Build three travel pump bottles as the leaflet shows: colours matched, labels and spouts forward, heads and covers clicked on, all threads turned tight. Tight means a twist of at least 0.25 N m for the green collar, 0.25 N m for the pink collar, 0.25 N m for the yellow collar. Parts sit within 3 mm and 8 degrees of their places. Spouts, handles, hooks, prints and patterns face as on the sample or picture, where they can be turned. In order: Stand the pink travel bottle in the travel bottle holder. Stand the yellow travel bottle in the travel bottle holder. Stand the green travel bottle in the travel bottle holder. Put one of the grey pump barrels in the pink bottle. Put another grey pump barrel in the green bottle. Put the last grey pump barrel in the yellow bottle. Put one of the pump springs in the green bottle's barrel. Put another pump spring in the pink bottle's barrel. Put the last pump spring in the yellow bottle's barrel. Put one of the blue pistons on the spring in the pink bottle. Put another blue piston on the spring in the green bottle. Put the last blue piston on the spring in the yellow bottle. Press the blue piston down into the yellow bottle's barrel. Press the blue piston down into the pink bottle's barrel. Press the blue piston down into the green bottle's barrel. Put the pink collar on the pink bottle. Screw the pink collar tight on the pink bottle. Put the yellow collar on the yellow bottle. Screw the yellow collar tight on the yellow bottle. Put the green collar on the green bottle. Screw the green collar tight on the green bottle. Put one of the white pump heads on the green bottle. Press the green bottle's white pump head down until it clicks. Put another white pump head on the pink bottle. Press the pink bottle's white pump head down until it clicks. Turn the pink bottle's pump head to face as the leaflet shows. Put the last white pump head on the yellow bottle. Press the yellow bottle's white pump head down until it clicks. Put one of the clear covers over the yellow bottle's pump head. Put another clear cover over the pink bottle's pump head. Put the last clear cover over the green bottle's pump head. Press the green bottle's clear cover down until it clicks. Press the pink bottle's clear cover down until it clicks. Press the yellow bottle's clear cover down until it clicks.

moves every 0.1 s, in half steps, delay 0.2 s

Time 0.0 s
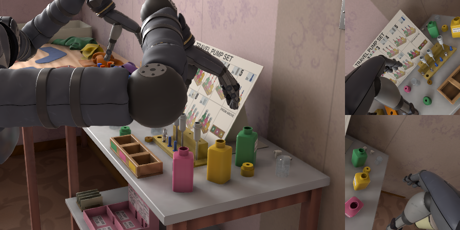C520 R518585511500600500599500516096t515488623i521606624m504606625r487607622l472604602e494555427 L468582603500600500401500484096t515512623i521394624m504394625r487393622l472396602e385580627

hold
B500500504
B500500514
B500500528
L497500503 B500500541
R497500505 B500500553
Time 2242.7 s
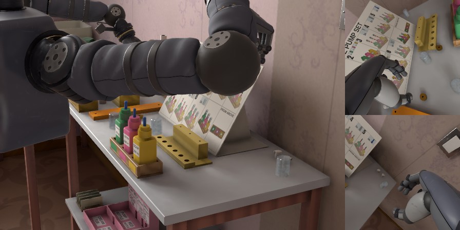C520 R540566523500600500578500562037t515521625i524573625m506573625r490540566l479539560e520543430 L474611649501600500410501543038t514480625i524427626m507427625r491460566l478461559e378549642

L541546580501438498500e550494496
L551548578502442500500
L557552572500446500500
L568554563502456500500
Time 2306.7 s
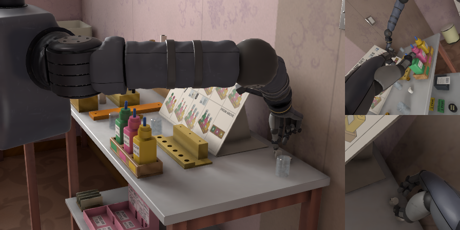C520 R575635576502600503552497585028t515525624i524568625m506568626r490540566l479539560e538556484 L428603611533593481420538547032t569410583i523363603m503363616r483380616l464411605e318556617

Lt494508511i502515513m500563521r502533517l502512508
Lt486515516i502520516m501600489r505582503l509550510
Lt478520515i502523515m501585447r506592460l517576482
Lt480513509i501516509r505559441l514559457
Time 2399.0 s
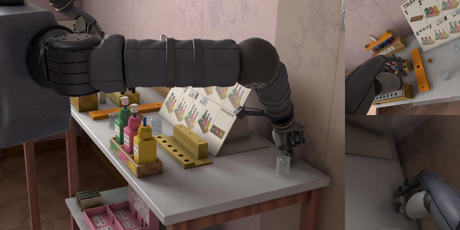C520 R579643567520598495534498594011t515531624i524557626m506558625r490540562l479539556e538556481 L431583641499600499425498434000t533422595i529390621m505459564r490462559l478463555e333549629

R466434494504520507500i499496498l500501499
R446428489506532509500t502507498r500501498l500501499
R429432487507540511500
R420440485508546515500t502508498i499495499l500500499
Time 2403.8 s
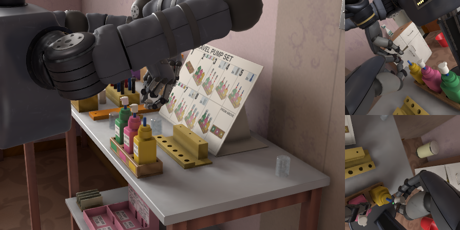C520 R486598550461592505576535445011t515532624i524557625m506558625r490543557l478541552e531532500 L492603582491593463516538591000t533422595i529390621m505459564r490462559l478463555e424565629

L500502500
hold
L500500500
R500510498503500503500
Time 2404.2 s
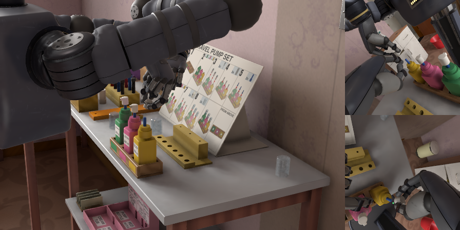C520 R486598550461592505576535445011t515532624i524557626m506559626r490542558l479541552e531532500 L493606581490592463523538590000t533422595i529390621m505459564r490462559l478463555e430567624

R498524499506498507500
R496530499506498507500
R496526501
R497518503
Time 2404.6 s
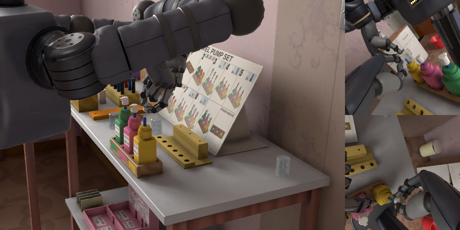C520 R485601550458591507575539446011t515532624i524557626m506559626r490542558l479541552e532534498 L493606581491593463522538590000t533422595i529390621m505459564r490462559l478463555e430567624

R498512500
R498506500
R498504500
R499502502
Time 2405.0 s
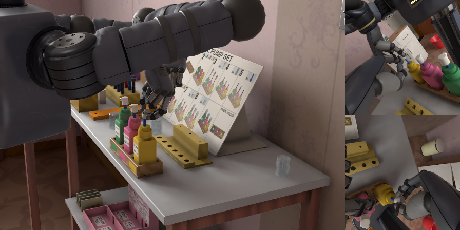C520 R485605550457590507575540447011t515532624i524557626m506559626r490542558l479541552e533537499 L493606581491593463522538590000t533422595i529390621m505459564r490462559l478463555e430567624

R499500502e497492505
hold
hold
R498500500
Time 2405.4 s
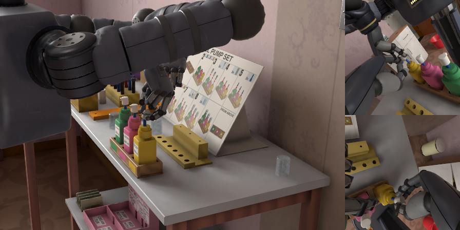C520 R485605551457590507575540447011t515532624i524557626m506559626r490542558l479541552e533536499 L493606581491593463522538590000t533422595i529390621m505459564r490462559l478463555e430567624

hold
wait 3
R498500500500500498500
R496498501494500491500
R495498503488502486500
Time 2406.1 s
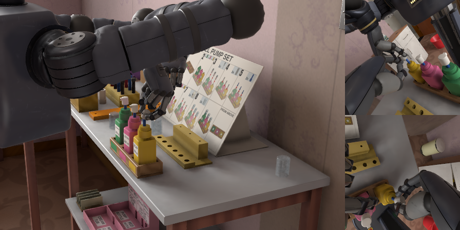C520 R484605551457590507575540447011t515532624i524557626m506559626r490542558l479541552e533536500 L493606581491593463522538590000t533422595i529390621m505459564r490462559l478463555e430567624

R493498506483504482500
R493500506478504477500
R493500506478502477500e457470568
R493500506480502478500e452460562
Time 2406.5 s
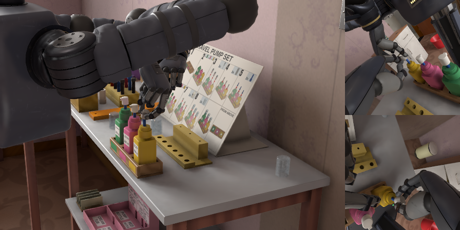C520 R484605551466594501577528443011t515532624i524557626m506559626r490542558l479541552e530533507 L493606581491593463522538590000t533422595i529390621m505459564r490462559l478463555e430567624

R493502504482504478500m500497498l500500501e458472554
R495504503483504482500e465490548
R499504502489502488500t501507499
R500506500494500493500t501508498i499495498l500500499
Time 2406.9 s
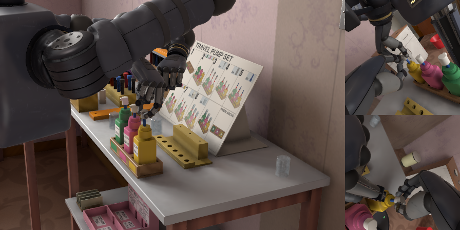C520 R483605552482597486579506438011t515532624i524557626m506558625r490542558l478541553e520527521 L493606581491593463522538590000t533422595i529390621m505459564r490462559l478463555e430567624

R500506498t501509498m500497499r500501499
R500506498r500501498
R500506500l500501499
R500506500
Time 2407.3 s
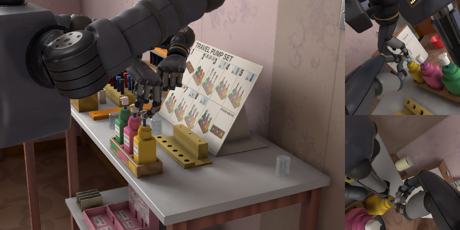C520 R483606552489597481578497438010t515532624i524557625m506558624r490542558l478541552e517527525 L493606581491593463522538590000t533422595i529390621m505459564r490462559l478463555e430567624

hold
hold
R500506498504496499500
R498504499506490499500 L499500496
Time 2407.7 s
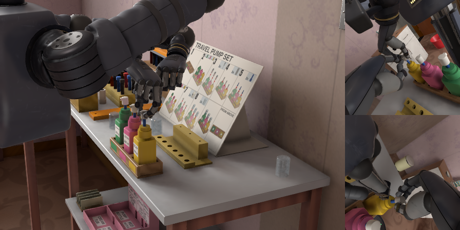C520 R483606552489597481578497438010t515532624i524557625m506558624r490543556l478542551e517527525 L493606581491593463522538590000t533422595i529390621m505459564r490462559l478463555e430567624

R498504499508488498500 L499500480500506500500
R498504499506488499500 L499500463500510500500
R500504498504492499500 L497500449500512500500
L495502448500510500500
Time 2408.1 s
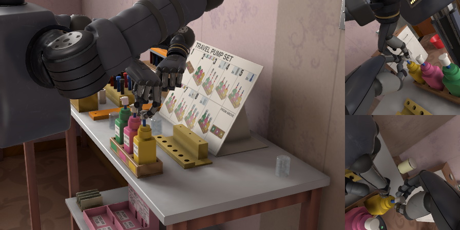C520 R483606552491598483581497442010t515532624i524557625m506558624r490543556l478542551e517526525 L493606579490593463524538589000t533422595i529390621m505459564r490462559l478463555e430567624

L493504456
L490504468500502500500
L489504474
L490504476
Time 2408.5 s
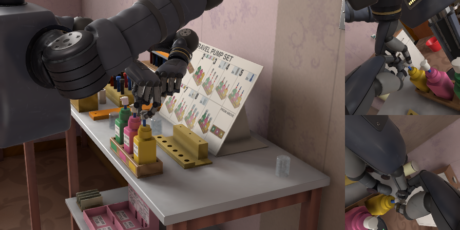C520 R483606552493599484583497445010t515532624i524557625m506558624r490543556l478542551e516526525 L492607569488593464530538588000t533422595i529390621m505459564r490462559l478463555e433569621

hold
L499502496
hold
L500500500
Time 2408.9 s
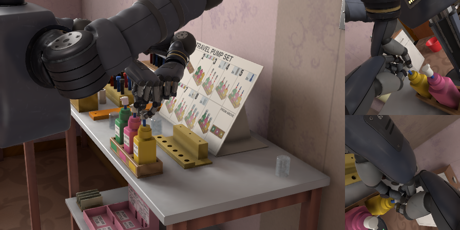C520 R483606552493599484583497445010t515532624i524557625m506558624r490543556l478542551e516526525 L490607564487593465530538588000t533422595i529390621m505459564r490462559l478463555e432570622

hold
L505502503
L508506506
R500506498 L506510507
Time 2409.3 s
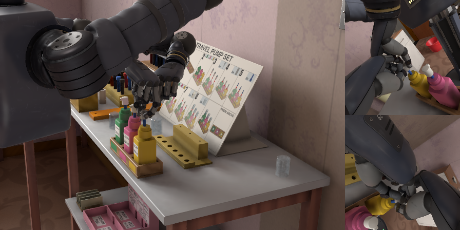C520 R483606552493599484583497445010t515532624i524557625m506558624r490543556l478542551e516526525 L490608564487593464530538588000t533422595i529390621m505459564r490462559l478463555e432570622

R500508498 L503512505
R500508500 L501512506
R500510500 L501514504i500501501
L503516503
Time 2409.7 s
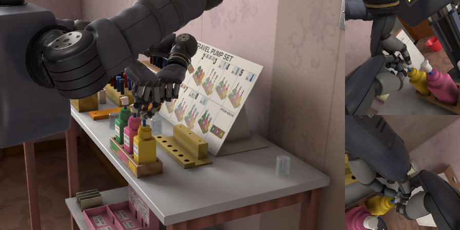C520 R483606552493599484583497445010t515532624i524557625m506558624r490543556l478542551e516526525 L491609565487593464530538588000t533422595i529388620m505459564r490462559l478463555e433571621

R500510500 L502516501
hold
Li499509503
Li499510504
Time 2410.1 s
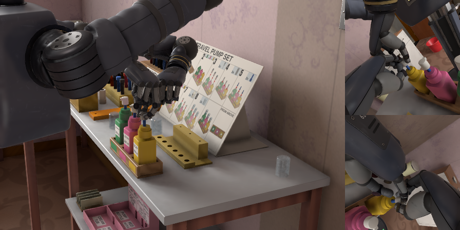C520 R483606552493598484583497445010t515532624i524556625m506558624r490543556l478542551e517526525 L491611566487592463530539587000t533422595i530383618m505459564r490462559l478463555e433572620

Li499509504
R500508500 Li499512505
L500512502i499511504
R500510502 L500516502i499511504
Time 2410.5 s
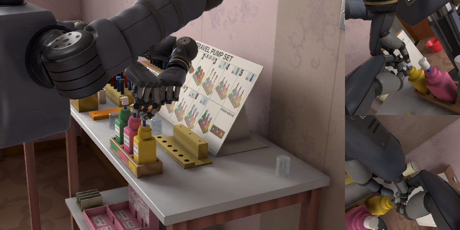C520 R483607552493598484583497445010t515532624i524556625m506558624r490543556l478542551e517526525 L491611565487592463530539587000t533422595i530384619m505459564r490462559l478463555e433572620

L502518501i499512505e500498500
R500510502 L502520501i499513505e502498500
R500512500 L500520502e499498502
Rt503509498m500498500 L500522500i498515506
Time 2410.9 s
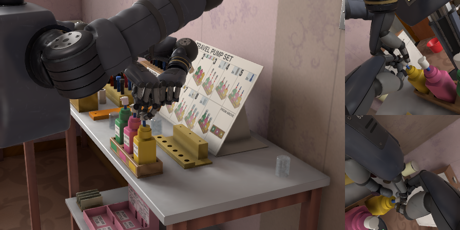C520 R483607552493598484583497445010t515532624i524556625m506558624r490543556l478542551e516526526 L491612566487592462529540587000t533422595i530383618m505459564r490462559l478463555e433572620

R502510501 L500522500i498519507
L500520502i498521507
L500518502i498522508
Li498523508
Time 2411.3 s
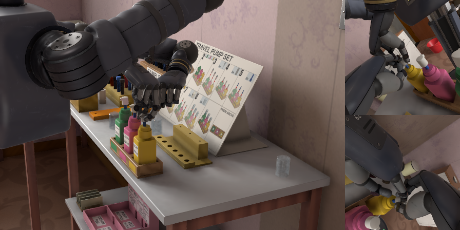C520 R483608552493598484583497445010t515533624i524557625m506559625r490543556l478542551e517527526 L491613566486591462529541586000t533422595i529382618m505459564r490462559l478463555e433573620

R502506500 Li498525508
Li498527508
hold
Li498528508
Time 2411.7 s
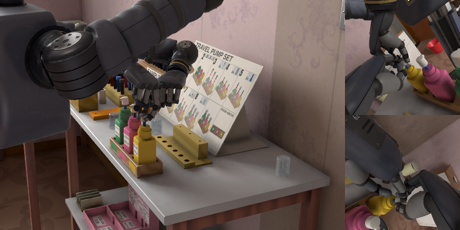C520 R483608552493599485583497445010t515533624i524557625m506559625r490543556l478542551e517527526 L491613566486591461529541586000t533422595i529382618m505459564r490462559l478463555e433573620

Li498529508
L500514500i497530508
L500508498i497531508
L497502497i498529507
L497496497i498528506
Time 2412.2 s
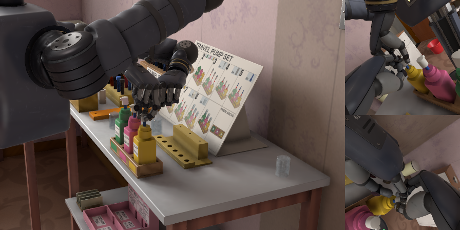C520 R483608552493599485583497445010t516532624i524557625m506558625r490543556l478542551e517527526 L491612566486591461529542586000t533422595i529385619m505459564r490462559l478463555e433573620

Rt500509497m500497499 L497492497507500496500
L498488500
L505490519
L514492538
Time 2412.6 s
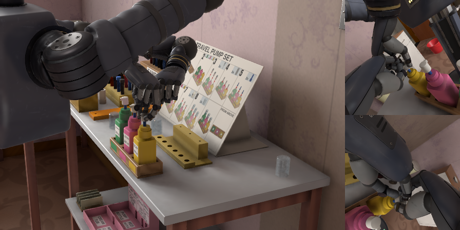C520 R483608552493599485583498445010t516532624i524557625m506558625r490543556l478542551e517527526 L490610564487592462530540587000t533422595i528398624m505459564r490462559l478463555e433571621

L519490553i501490499
L522488563i502480496e515478492
L527488574i501481496
L530486579
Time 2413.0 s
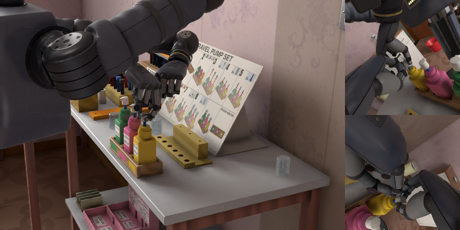C520 R483608552493599484583497445010t515533624i524557625m506558625r490543556l478542551e517527526 L493607573488592464530538587000t533422595i528407626m505459564r490462559l478463555e434568621

L526488572i500495498
L520492557
L512496532
Li500499500
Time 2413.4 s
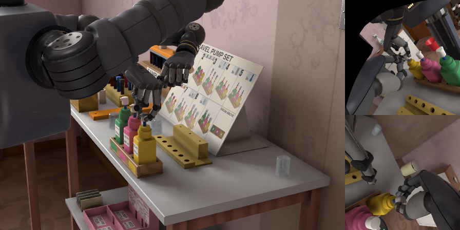C520 R483608552493599484583497445010t515533624i524557625m506558625r490543556l478542551e517527526 L498604588488592464530538587000t533422595i528392622m505459564r490462559l478463555e439566616

hold
hold
R500506500500524502500t501510497i498494498m500496498
R501506498500548502500t502515495i498492497m500494497
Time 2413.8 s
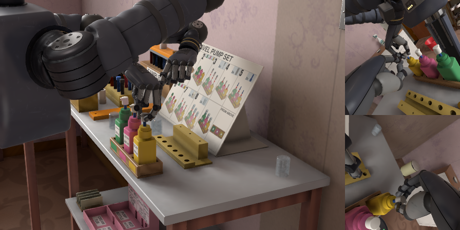C520 R483608552493599484583497445010t515533624i524557625m506558625r490543556l478542551e517527526 L500604592488592464530538587000t533422595i529390621m505459564r490462559l478463555e441565613

R503506497500558500500i498491497m500493497
R501504498500556500500
R501504498500536502500
hold
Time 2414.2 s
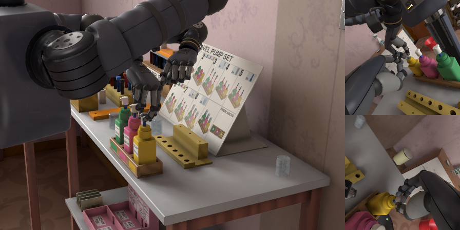C520 R483608552489599487565497424009t515533624i524557625m506558624r490543556l478542551e518528525 L500604592488593464530538588000t533422595i529390621m505459564r490462559l478463555e441565613

hold
hold
Rt501508498i499496499m500497499 L500500500
Rt500499500i500499500m500499500
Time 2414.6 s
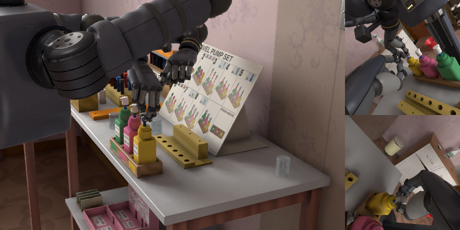C520 R483608552487599489552498415009t515533624i524556625m506558624r490543556l478542551e520529523 L500604592488593464530538588000t533422595i529390621m505459564r490462559l478463555e441565613

Rt500498500i500501500m500501500
Rt500498500i500503500m500503500
Rt500497500i500504500m500505500
Rt500493500i500512500m500509500r500499502l500500501
Ri500510500r500499504l501497503
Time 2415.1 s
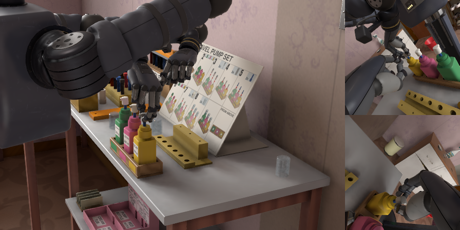C520 R483608551487598489552498415014t515530624i524559625m506561625r490543556l478542551e520529523 L500604592488593464530538588000t533422595i529390621m505459564r490462559l478463555e441565613

Rt500497501l501499503
Rm500502501r500497504l501498505
Rr500498504
Rl500499504
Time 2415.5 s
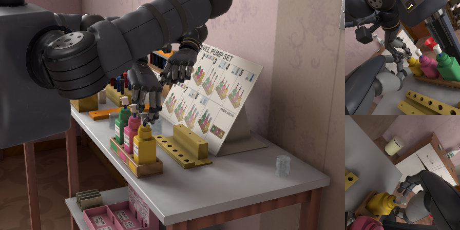C520 R483608551486598489552498415030t514524624i524569625m506569625r490541560l478540554e520530523 L500604592488593464530538588000t533422595i529390621m505459564r490462559l478463555e441565613

Rr500500502
R498494500r500500502
R498480500l501500501
R500470500r500501501
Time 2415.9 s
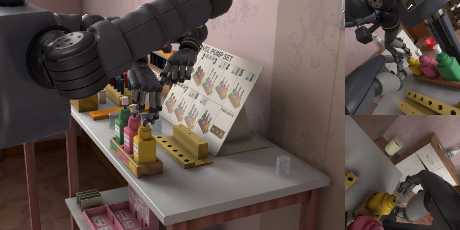C520 R483608551486598489552498415030t514524625i524569625m506570626r490539564l478539559e520530523 L500604592488593464530538588000t533422595i529390621m505459564r490462559l478463555e441565613

R500468500r500501501e496476491
R500476500
R500488500
hold
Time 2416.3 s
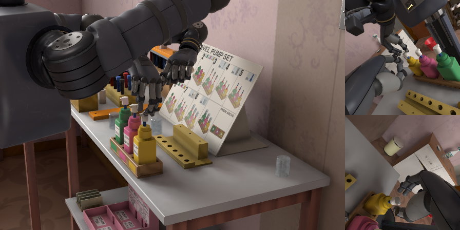C520 R483602552486599490552498415030t514524625i524569625m506570626r490540566l479539560e519526522 L500604592488593464530538588000t533422595i529390621m505459564r490462559l478463555e441565613

hold
hold
hold
R522498499502494500500t501493500i500507500m500507500e499484488 L489482507503490503500
R551496497504486499500e501470473 L477464516506476507500
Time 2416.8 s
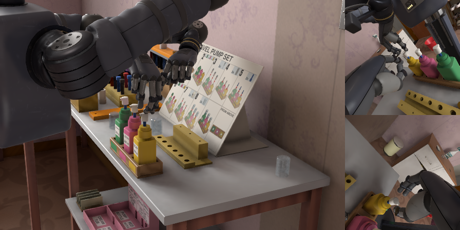C520 R483601552486598489552498415030t514524625i524569625m506570626r490540566l479539560e519525521 L500604592488593464530538588000t533422595i529390621m505459564r490462559l478463555e441565613

R578500497506478499500e514480459 L458458531511460512500e411474588
R596508496505474497500 L444462539515446517500e383472591
R606516496507470496500 L438468542515438519500e373472584
R608520495507470496500 L438474542515436517500e369472568
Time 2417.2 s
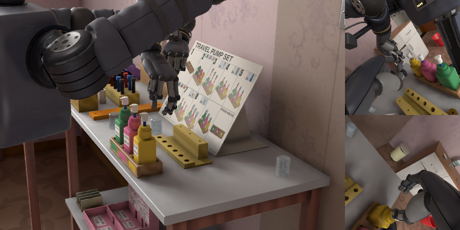C520 R496602551488599491562500422043t515518625i524576626m506576626r490540566l479539560e520521516 L493597596489594468508533594000t533422595i529390621m505459564r490462559l478463555e431562624

R608520495507470496500 L438478542514436515500e373472553
R608520495507470496500 L438478542514436515500e375468538
R608526494507468494500e529530441 L436484541514434515500e376466525
R608528494505468495500e525534442 L438484542514434513500e380466516
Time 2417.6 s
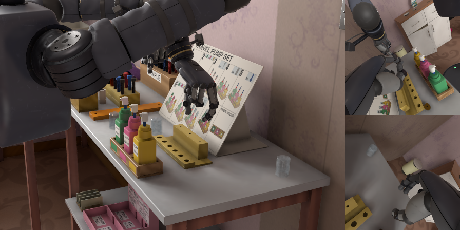C520 R519606551491599493578503437044t515518625i524576626m506577626r490540566l479539560e527523504 L480592606491596474459520589000t533422595i529390621m505459564r490462559l478463555e403555639

R608530495505470495500 L438484542513436511500e387470504
R607532498507470494500e518532450 L438484542513436511500e392472496
R604534496507470494500e522550447 L438486542513434509500e396476487
R604538495505470495500e520556450 L438488540513434509500e402484481
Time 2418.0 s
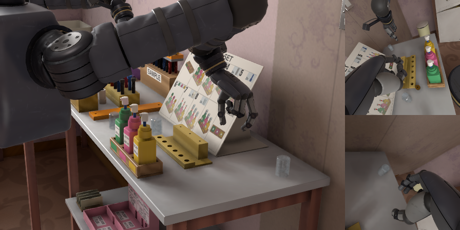C520 R542612550495600496590502457044t515518625i524576626m506577626r490540566l479539560e532529492 L467589615493598480421507560000t533422595i529390621m505459564r490462559l478463555e377548643

R602546495505472495500e514550459 L440488540510434508500e410490477
R594550497505474495500e512554466 L440488542510434508500
R569552497505480495500e509550479 L439490544512434507500
R543546498503488495500 L438490542512434505500
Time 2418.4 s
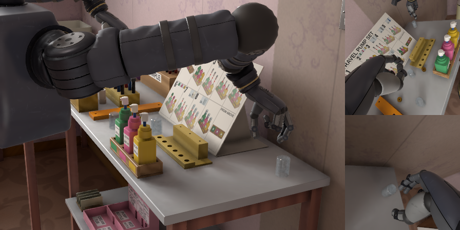C520 R564621549499600498597501477044t515518625i524576626m506577626r490540566l479539560e536539482 L454586624496599486401498515000t533422595i529390621m505459564r490462559l478463555e355545639

R518528499 L438492542511434503500
L438492542511434503500
L438494542509434502500
L442496541508436500500
